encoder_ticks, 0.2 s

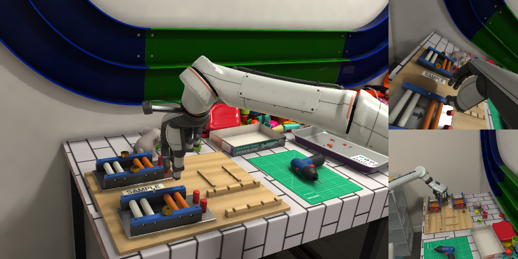R joints -27 11 77 -52 81 29, 651 206 104, -1 -1 -100, 94 -35 -1, 30, tips 21 41 177, 34 92 178, 9 92 178, -14 57 94, -31 56 84. Torso joints 135. Camera -23 685 539, 73 -58 -37, -60 -80 7
1742,2176,2923,1462,2965,2382,30,21,41,177,34,92,178,9,92,178,-14,57,94,-31,56,84,135

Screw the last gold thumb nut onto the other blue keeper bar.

1810,2202,2894,1540,2887,2291,30,21,41,177,34,91,177,9,92,179,-14,57,94,-30,56,84,135
